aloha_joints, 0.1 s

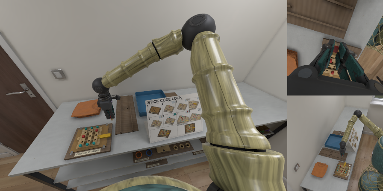R joints 127 15 55 112 -61 -59 -8, 617 74 1009, 0 -1 -100, -100 8 0, 14. Torso joints 637. Base. Camera 134 -24 1500, 77 -21 -60, -27 -96 0
[2.212, 0.262, 0.968, 1.946, -1.067, -1.033, -0.139, 0.13, 0.637, 0.000, 0.000, 0.000]

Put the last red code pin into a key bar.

[2.206, 0.178, 1.005, 1.923, -1.045, -1.020, -0.079, 0.00, 0.636, 0.000, 0.000, 0.000]
